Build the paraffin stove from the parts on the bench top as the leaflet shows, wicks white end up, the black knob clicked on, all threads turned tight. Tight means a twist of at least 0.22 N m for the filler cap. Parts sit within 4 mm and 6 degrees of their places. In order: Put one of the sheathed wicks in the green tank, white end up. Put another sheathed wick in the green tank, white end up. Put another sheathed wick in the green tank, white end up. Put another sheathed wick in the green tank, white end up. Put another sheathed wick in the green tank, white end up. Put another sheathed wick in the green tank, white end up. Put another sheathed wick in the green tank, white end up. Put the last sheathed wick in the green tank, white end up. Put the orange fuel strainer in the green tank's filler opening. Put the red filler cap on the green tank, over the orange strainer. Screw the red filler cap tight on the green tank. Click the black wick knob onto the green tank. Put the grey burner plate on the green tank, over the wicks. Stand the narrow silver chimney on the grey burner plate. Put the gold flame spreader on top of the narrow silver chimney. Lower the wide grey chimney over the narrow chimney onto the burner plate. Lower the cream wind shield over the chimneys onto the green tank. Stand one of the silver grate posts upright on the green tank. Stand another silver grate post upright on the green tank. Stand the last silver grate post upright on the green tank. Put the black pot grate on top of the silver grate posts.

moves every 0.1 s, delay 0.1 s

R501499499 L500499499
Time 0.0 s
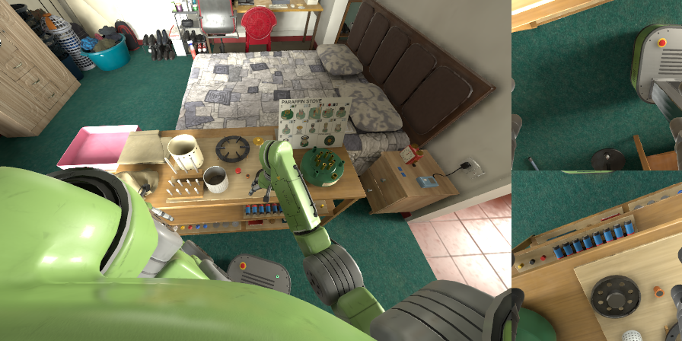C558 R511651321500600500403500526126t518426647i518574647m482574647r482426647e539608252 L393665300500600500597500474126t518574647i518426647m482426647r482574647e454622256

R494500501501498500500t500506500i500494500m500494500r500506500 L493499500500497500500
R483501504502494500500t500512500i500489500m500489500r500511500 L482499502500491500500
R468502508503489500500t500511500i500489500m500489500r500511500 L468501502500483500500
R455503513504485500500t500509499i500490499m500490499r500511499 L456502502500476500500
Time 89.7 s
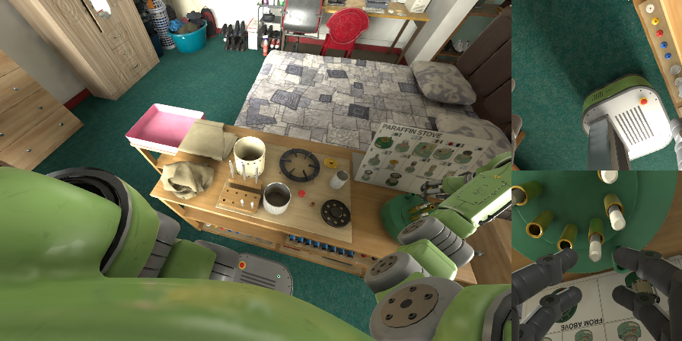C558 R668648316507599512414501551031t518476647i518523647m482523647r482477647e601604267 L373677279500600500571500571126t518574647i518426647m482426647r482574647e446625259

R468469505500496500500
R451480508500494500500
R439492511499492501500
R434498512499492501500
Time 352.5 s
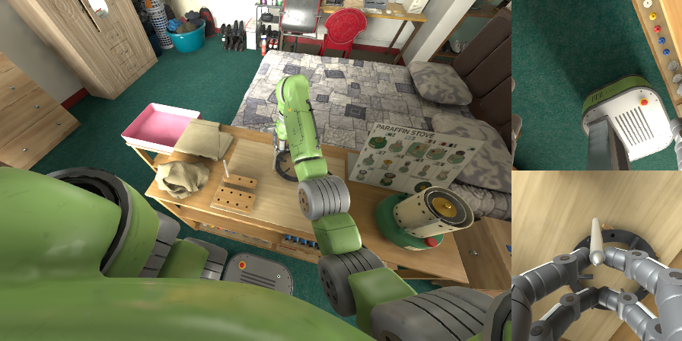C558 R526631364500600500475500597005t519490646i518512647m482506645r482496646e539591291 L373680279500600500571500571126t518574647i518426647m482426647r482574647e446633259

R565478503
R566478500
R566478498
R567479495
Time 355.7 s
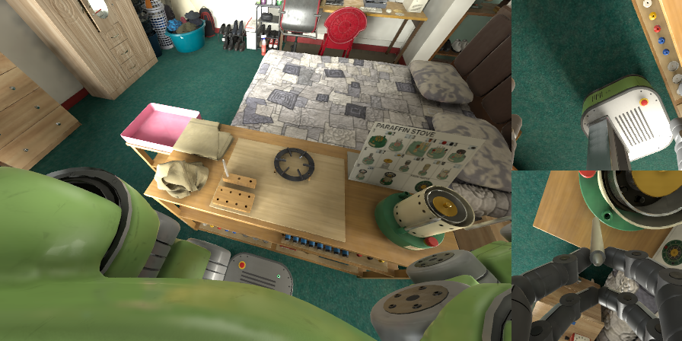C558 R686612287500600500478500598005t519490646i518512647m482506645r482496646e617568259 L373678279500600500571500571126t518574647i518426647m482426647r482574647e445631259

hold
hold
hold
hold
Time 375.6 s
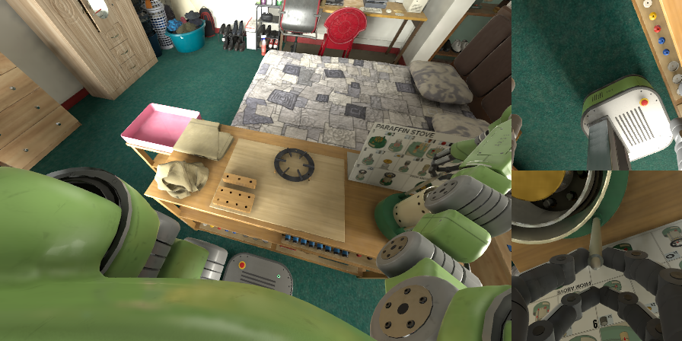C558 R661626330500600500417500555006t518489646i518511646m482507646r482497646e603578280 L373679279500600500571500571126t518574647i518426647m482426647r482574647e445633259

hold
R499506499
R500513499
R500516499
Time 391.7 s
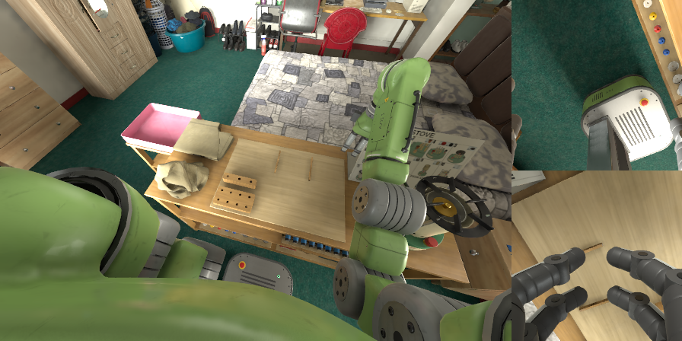C558 R581615350499600499442498419016t519484647i518516646m482516646r482484646e562579281 L373679279500600500571500571126t518574647i518426647m482426647r482574647e445634259

hold
hold
hold
hold
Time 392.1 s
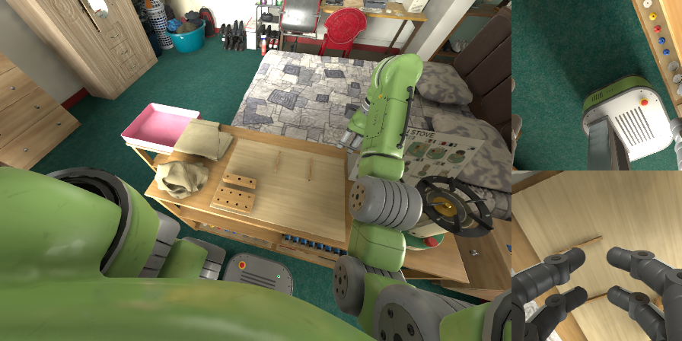C558 R579614352498600499443498418016t519484647i518516646m482516646r482484646e561579282 L373679279500600500571500571126t518574647i518426647m482426647r482574647e445634259

hold
hold
hold
hold
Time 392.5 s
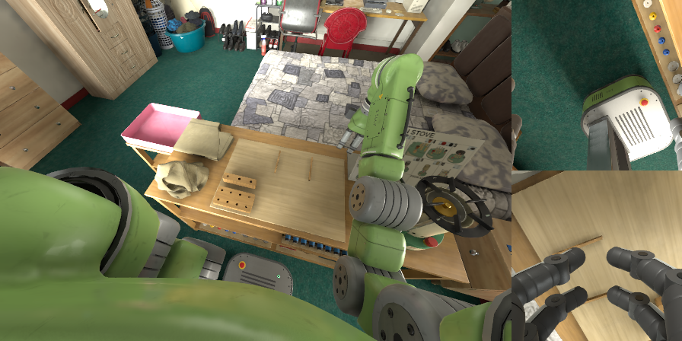C558 R579614352498600499443498418016t519484647i518516646m482516646r482484646e561579282 L373679279500600500571500571126t518574647i518426647m482426647r482574647e445634259

hold
hold
R501500499
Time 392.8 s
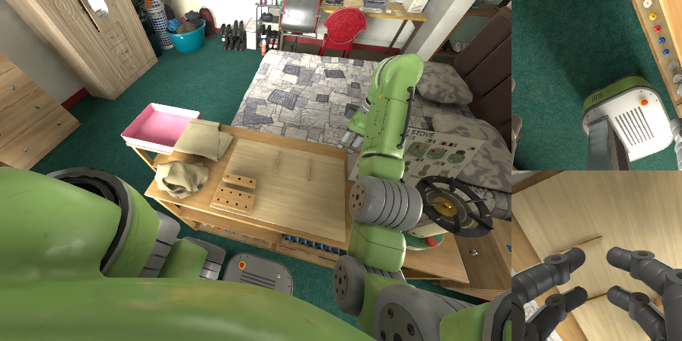C558 R579614352498600499443498418016t519484647i518516646m482516646r482484646e561579282 L373679279500600500571500571126t518574647i518426647m482426647r482574647e445634259

done
